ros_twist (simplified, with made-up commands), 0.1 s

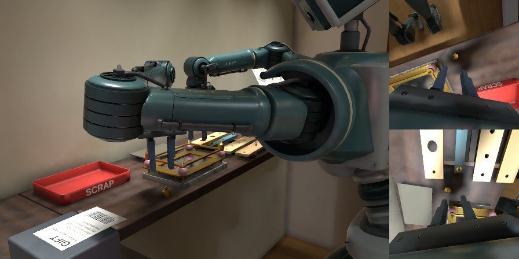R 462 -24 920, 0 0 -100, -94 -35 0, 32. L 360 245 921, 0 0 -100, 53 85 0, 32. Base. Camera -194 821 1191, 60 -76 -23, -79 -62 -2

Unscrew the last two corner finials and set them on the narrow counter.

right_twist: {linear: {x: -0.074, y: 0.034, z: 0.024}, angular: {x: -0.01, y: -0.01, z: -1.93}}
right_gripper: {position: 0.032}
left_twist: {linear: {x: 0.057, y: -0.037, z: 0.027}, angular: {x: 0.02, y: -0.05, z: -2.00}}
left_gripper: {position: 0.032}
cmd_vel: {linear: {x: 0.000, y: 0.000}, angular: {z: 0.00}}
